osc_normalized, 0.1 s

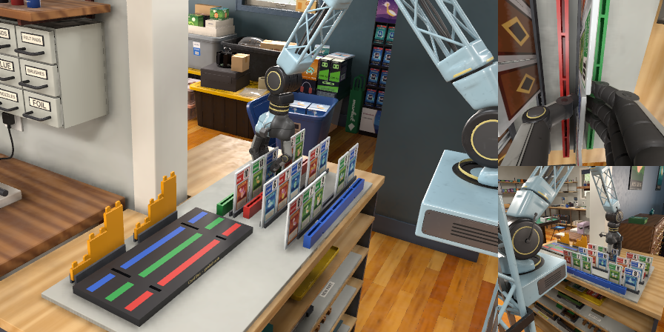R 666 -131 99, 8 0 -100, 100 -6 8, 0, tips 0 -14 175, 30 9 177, 0 9 178, -30 9 178. Base. Camera 92 1245 743, 39 -83 -40, -89 -45 5

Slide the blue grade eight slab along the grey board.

[0.005, 0.073, -0.001, 0.000, 0.000, 0.000, 1.00, 0.000, 0.000, 0.000, 0.000, 0.000, 0.000, 0.000, 0.000, 0.000, 0.000, 0.000, 0.000, 0.000, 0.000, 0.000]
